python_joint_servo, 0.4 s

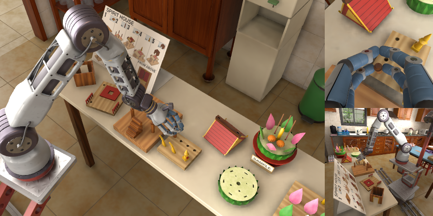R joints 32 40 126 51 -35 75, 694 -394 888, 23 -67 -71, -95 -32 -1, 0, tips 18 -5 146, 18 8 146, -18 13 147, -18 -15 146. Torso joints 445. Base. Camera -48 -718 1997, 56 30 -77, 48 -88 1
arm.servo_j([0.550, 0.703, 2.196, 0.893, -0.611, 1.314])
arm.gripper.move(0.000)
arm.move_thumb(0.018, -0.005, 0.146)
arm.move_index(0.018, 0.008, 0.146)
arm.move_middle(-0.018, 0.013, 0.147)
arm.move_ring(-0.018, -0.015, 0.146)
torso.move(0.445)
base.move(0.000, 0.000, 0.000)

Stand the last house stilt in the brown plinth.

arm.servo_j([0.523, 0.639, 2.207, 0.975, -0.586, 1.223])
arm.move_thumb(0.018, -0.002, 0.145)
arm.move_index(0.018, 0.004, 0.144)
arm.move_middle(-0.018, 0.008, 0.145)
arm.move_ring(-0.018, -0.010, 0.144)
